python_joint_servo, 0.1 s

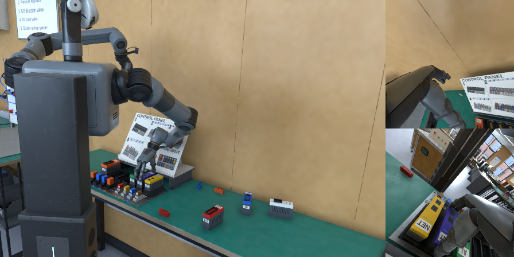R joints 40 46 -66 64 -78 83 48, 432 -191 85, -2 2 -100, -83 56 2, 96, tips 17 -10 123, 29 105 124, 6 104 125, -14 42 57. L joints 107 40 -75 76 -102 81 -120, 605 -52 551, 0 0 -100, -100 0 0, 96, tips 17 13 122, 29 -106 123, 6 -107 125, -18 -107 121. Torso joints 813. Base. Camera -994 -452 694, 97 2 -24, 4 -100 4
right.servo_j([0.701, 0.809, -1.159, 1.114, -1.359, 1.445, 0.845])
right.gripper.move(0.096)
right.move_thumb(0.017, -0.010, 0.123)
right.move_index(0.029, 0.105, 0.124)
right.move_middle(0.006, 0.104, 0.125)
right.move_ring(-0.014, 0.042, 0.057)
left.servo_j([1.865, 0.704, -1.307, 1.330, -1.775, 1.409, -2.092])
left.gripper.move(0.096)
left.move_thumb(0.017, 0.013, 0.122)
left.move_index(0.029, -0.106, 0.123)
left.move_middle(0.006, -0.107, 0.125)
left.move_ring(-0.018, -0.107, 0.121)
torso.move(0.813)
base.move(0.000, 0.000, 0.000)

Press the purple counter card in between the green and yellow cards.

right.servo_j([0.701, 0.818, -1.159, 1.134, -1.363, 1.442, 0.855])
right.move_thumb(0.032, -0.027, 0.116)
right.move_index(0.030, 0.114, 0.120)
right.move_middle(0.006, 0.117, 0.122)
right.move_ring(-0.014, 0.041, 0.060)
left.servo_j([1.865, 0.709, -1.307, 1.338, -1.776, 1.410, -2.088])
